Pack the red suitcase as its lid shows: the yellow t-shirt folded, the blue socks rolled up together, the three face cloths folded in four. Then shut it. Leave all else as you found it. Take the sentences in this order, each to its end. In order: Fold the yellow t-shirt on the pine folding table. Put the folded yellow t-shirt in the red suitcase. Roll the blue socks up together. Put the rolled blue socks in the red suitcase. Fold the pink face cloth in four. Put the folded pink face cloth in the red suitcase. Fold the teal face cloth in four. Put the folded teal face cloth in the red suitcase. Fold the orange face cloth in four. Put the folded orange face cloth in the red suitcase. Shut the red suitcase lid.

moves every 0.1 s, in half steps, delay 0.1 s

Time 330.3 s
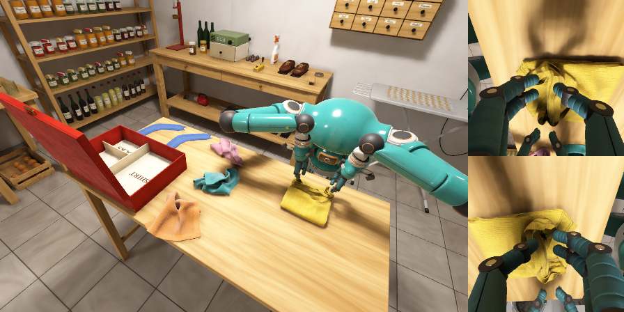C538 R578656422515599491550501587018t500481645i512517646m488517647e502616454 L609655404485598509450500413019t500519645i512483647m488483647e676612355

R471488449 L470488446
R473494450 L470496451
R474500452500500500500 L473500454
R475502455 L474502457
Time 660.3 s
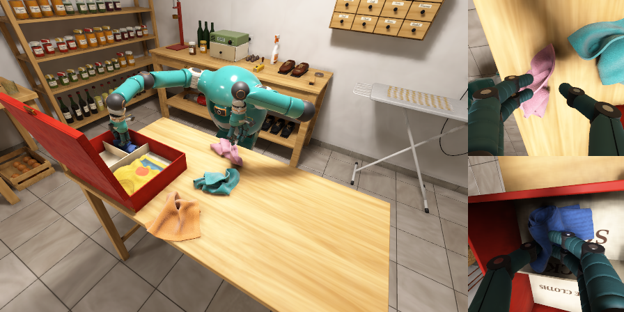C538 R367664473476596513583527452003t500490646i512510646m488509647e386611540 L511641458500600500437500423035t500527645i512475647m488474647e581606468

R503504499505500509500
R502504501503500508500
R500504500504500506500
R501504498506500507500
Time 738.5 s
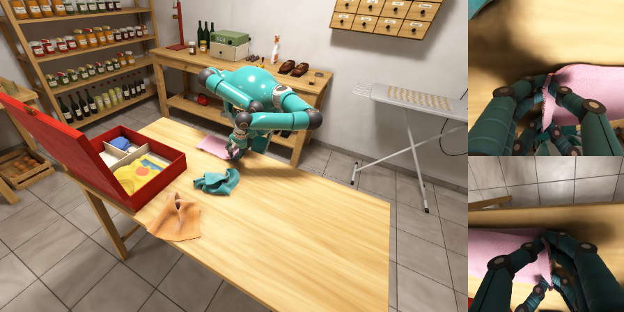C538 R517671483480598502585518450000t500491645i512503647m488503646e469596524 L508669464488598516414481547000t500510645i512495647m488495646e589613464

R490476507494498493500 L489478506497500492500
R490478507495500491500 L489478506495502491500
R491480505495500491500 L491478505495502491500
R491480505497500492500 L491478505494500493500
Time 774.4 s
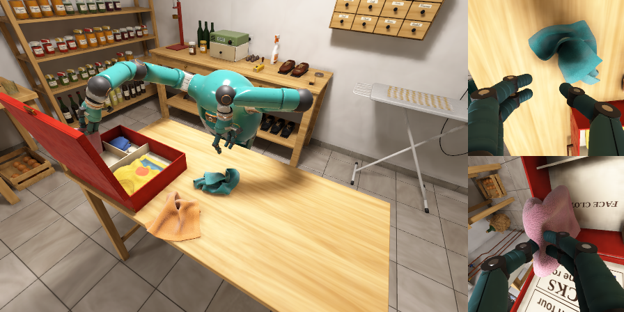C538 R352630444445583504569548445004t500483646i512504647m488506647e388589516 L497638438500600500437500423037t500527646i512473646m488474647e570588453

hold
hold
hold
hold
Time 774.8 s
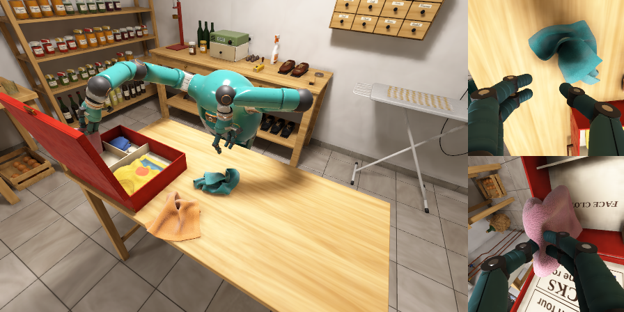C538 R352630444445583504569548445004t500483646i512504647m488506647e388589516 L497638438500600500437500423037t500527646i512473646m488474647e570588453

hold
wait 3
R504510497504500502500
R508522493507500503500
R506528492508502506500
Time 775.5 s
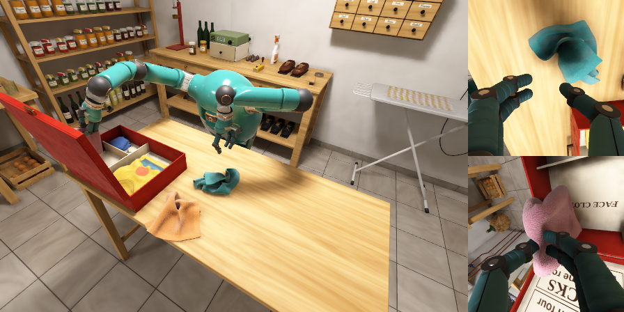C538 R352631444445583504569548445004t500483646i512504647m488506647e389589515 L497638438500600500436500423037t500527646i512473646m488474647e570588453

R501528494508502506500
R490524502508502506500
R481520509506502505500
R472512513506502505500
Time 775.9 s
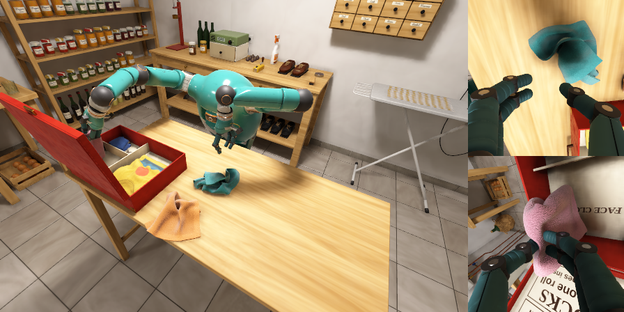C538 R352637443442581510566554448004t500483646i512504647m488505647e391593511 L497638438500600500437500423037t500527646i512473646m488474647e570588453

R468510516506502505500i500478488
R467508518506502505500
R467504520505502503500
R467502518505502503500
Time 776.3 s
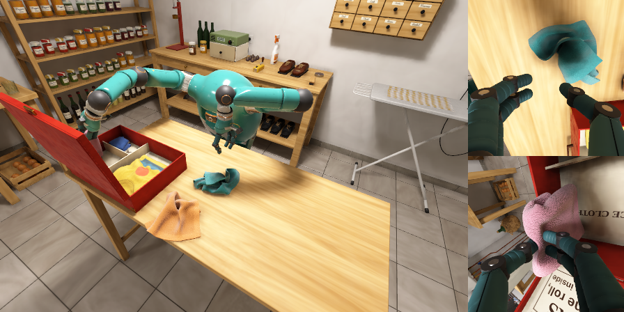C538 R346639446439578514563559450004t500483646i512504647m488505647e389595512 L497638438500600500436500423037t500527646i512473646m488474647e570588453

R471504515507502503500
R480516510507500503500
R486524507505500503500
R498524499504500502500
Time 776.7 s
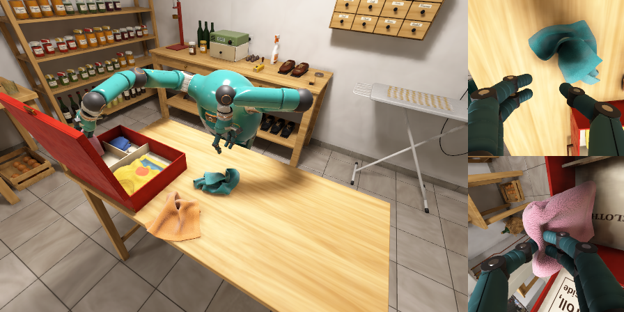C538 R340640449438576519562562452004t500483646i512504647m488505647e387597512 L497638438500600500437500423037t500527646i512473646m488474647e570588453

R513516491504500502500
R529512485
R535512481503500499500
R533512482502500496500
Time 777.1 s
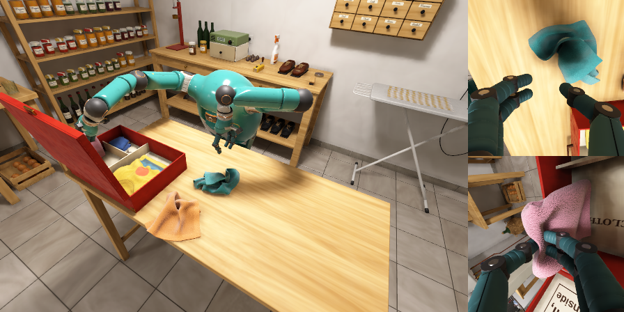C538 R343645448437575521561564454004t500483646i512504647m488505647e391601509 L497638438500600500437500423037t500527646i512473646m488474647e570588453

R530514483500500496500
R527516484498500495500
R525518485496498494500e513502491
R524520487497498492500e511502490
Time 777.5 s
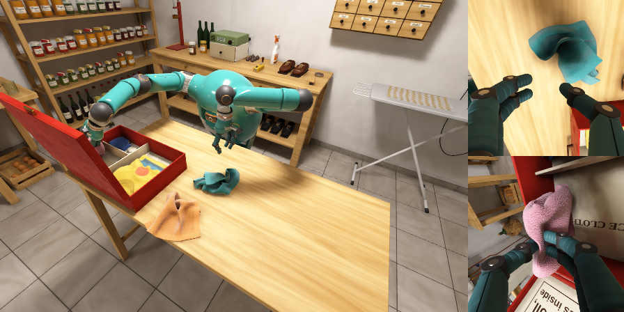C538 R348647444440577521563562453004t500483646i512504647m488505647e394603506 L497638438500600500437500423037t500527646i512473646m488474647e570588453

R524518487499498493500
R520514490498500495500
R514516493500500496500
R506508496499500497500
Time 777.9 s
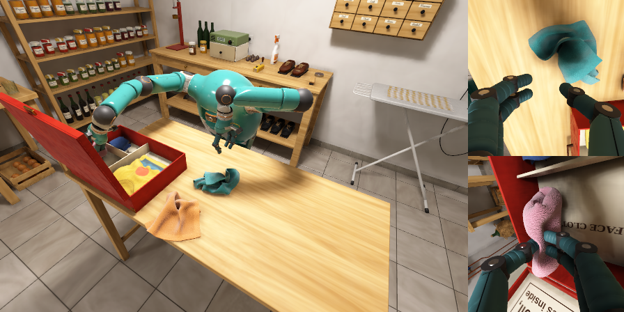C538 R353652442443580519567558453004t500483646i512504647m488505647e396604505 L497638438500600500437500423037t500527646i512473646m488474647e570588453

hold
hold
R500498500
hold
hold
